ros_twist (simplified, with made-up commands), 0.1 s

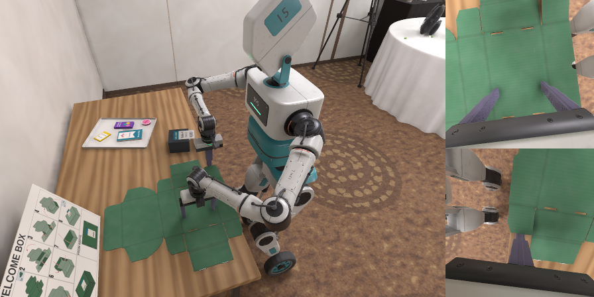R 329 -97 35, 0 -6 -100, 100 -1 0, 0. L 447 153 17, 0 -19 -98, -100 0 0, 115. Base. Camera 559 839 953, -23 -73 -65, -95 31 0

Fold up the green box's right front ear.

right_twist: {linear: {x: -0.002, y: 0.046, z: 0.089}, angular: {x: 0.00, y: 0.00, z: 0.00}}
right_gripper: {position: 0.000}
left_twist: {linear: {x: 0.000, y: 0.000, z: 0.000}, angular: {x: 0.00, y: 0.00, z: 0.00}}
left_gripper: {position: 0.115}
cmd_vel: {linear: {x: 0.000, y: 0.000}, angular: {z: 0.00}}
